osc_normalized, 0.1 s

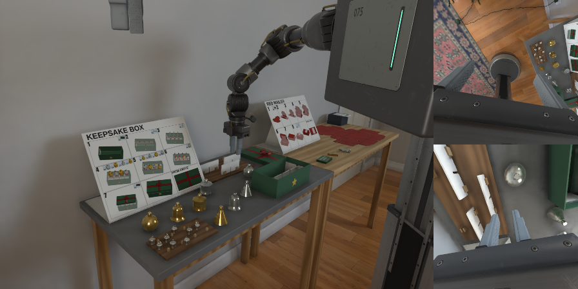R 289 -617 123, 0 0 -100, -63 77 0, 25. L 570 116 574, 1 0 -100, 0 -100 0, 110. Base. Camera 485 585 546, -9 -95 -31, -100 9 3

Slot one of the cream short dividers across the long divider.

[0.122, -0.073, -0.009, 0.000, 0.000, 0.000, 0.55, 0.000, 0.000, 0.000, 0.000, 0.000, 0.000, -1.00, 0.000, 0.000, 0.000]
